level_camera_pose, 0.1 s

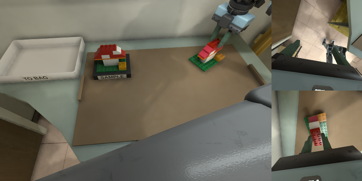R 333 339 449, 0 100 1, 56 1 -83, 31. L -421 316 -5, 0 100 0, 94 0 34, 110. Base. Head -20 58. Camera 453, 0 85 53, 100 0 0
R583585362500600501556501417031 L395579249500600500594500534110 B500500500 E500500

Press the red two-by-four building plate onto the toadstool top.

R583585362500600501556501417000
